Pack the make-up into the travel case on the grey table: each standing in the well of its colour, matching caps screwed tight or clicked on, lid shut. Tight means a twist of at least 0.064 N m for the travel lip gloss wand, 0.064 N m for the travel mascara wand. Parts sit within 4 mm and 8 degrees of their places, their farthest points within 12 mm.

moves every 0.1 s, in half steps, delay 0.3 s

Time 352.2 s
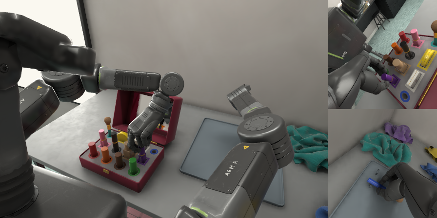C532 R596635409508598519593500463001t516535625i516558626m507545563r490543555l478542551e554573331 L482612370500600500575500566023t515473625i524436625m507435626r490458557l478458551e429559378

L496498498500394498500r500500504l500500502e405528531
L498498498500394500500
L498498498500392500500r500500502
L498496498500394498500l500500502e404476499
L496498498500394498500
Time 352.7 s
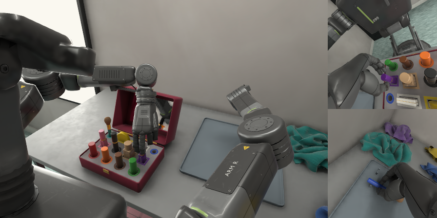C532 R596635409508598519593500463001t516535625i516558626m507545563r490543555l478542551e554574331 L482612370500600500491500600027t515474624i524433625m507433625r490460564l478460557e410562385

L496498498500396498500e427442476
L498496498500408498500l501501501
L498496498500426498500e472426463
L498500498500458500500
L500498500500484500500
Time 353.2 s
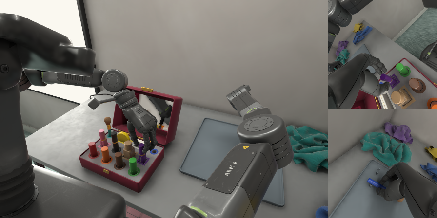C532 R596634409508598519593500463001t516535625i516558626m507545563r490543555l478542551e554574331 L481612371500600500414500551027t515474624i524433625m507432625r490460566l478460559e387555384

hold
L498498498
hold
Rt502515496 Lt500496500i500505500m500505500
L498500498
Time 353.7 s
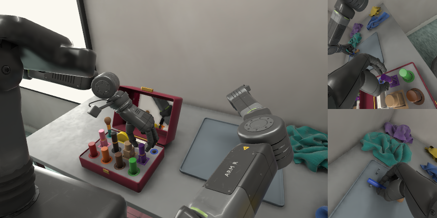C532 R596635409508598519593500463001t516535625i516558626m507545563r490543555l478542551e554574331 L482612371500600500404500527027t515474624i524433625m507432625r490460566l479461560e383545379

Li500505500m500505500
Lt500497500i500505500m500505500
Lt500497500i500505500m500505500
Lt500497500i500505500m500505500
Lt500501500i499506500m499500500
